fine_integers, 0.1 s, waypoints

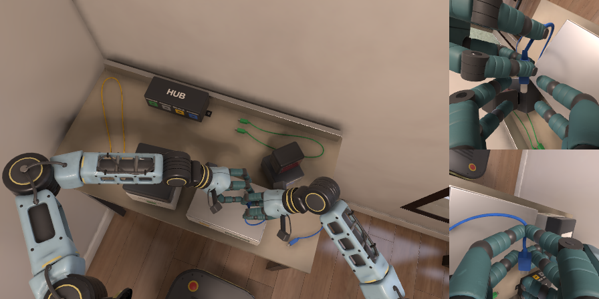R 405 11 209, -27 62 -74, -27 69 68, 0, tips 19 -4 131, 19 6 131, -19 14 131, -19 -12 131. L 450 46 207, 25 -70 -67, -50 50 -71, 28, tips 18 22 131, 19 -22 131, -19 -22 131, -19 22 131. Base. Camera 217 2 1084, 34 15 -93, 40 -92 0
40518,1091,20898,5287,-27420,-10626,0,1852,-421,13060,1857,625,13064,-1857,1382,13076,-1857,-1196,13089,45041,4577,20663,-9108,27069,-12620,2839,1823,2213,13107,1857,-2246,13088,-1857,-2185,13100,-1857,2172,13074,0,0,0

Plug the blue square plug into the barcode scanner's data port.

42558,-2534,20482,6385,-28102,-9619,0,1865,3066,10264,1857,-3978,8361,-1857,-3369,8706,-1857,3558,8616,44834,7999,23200,-9248,27027,-12655,2825,1830,2239,13100,1857,-2234,13095,-1857,-2160,13087,-1857,2118,13071,8,4,-1
